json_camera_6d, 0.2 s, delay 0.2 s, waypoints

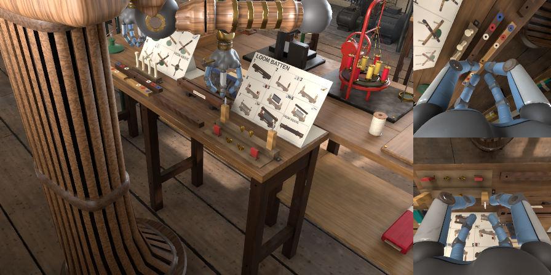R 69 -205 1605, -1 82 57, 6 -56 82, 49, tips 0 -35 179, 35 0 179, 0 34 179, -35 0 179. L -362 -494 1977, -1 82 57, 55 48 -68, 23, tips 0 22 179, 21 0 178, 0 -21 178, -21 0 178. Base. Camera 1821, 1 -82 -57
{"right": {"position": [0.069, -0.205, 1.605], "rotation": [-0.998, -0.046, 0.046, 0.064, -0.564, 0.823], "gripper": 0.049, "thumb": [0.000, -0.035, 0.179], "index": [0.035, 0.000, 0.179], "middle": [0.000, 0.034, 0.179], "ring": [-0.035, 0.000, 0.179]}, "left": {"position": [-0.362, -0.494, 1.977], "rotation": [0.832, -0.308, 0.461, 0.554, 0.483, -0.678], "gripper": 0.023, "thumb": [0.000, 0.022, 0.179], "index": [0.021, 0.000, 0.178], "middle": [0.000, -0.021, 0.178], "ring": [-0.021, 0.000, 0.178]}, "base": [0.000, 0.000, 0.000]}

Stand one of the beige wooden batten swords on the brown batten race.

{"right": {"position": [0.069, -0.199, 1.615], "rotation": [-0.998, 0.027, -0.059, -0.064, -0.563, 0.824], "gripper": 0.038, "thumb": [0.000, -0.028, 0.176], "index": [0.025, 0.000, 0.175], "middle": [0.000, 0.025, 0.175], "ring": [-0.024, 0.000, 0.175]}, "left": {"position": [-0.362, -0.494, 1.978], "rotation": [0.831, -0.307, 0.463, 0.555, 0.476, -0.682], "gripper": 0.024, "thumb": [0.000, 0.022, 0.178], "index": [0.021, 0.000, 0.179], "middle": [0.000, -0.022, 0.179], "ring": [-0.021, 0.000, 0.179]}, "base": [0.000, 0.000, 0.000]}
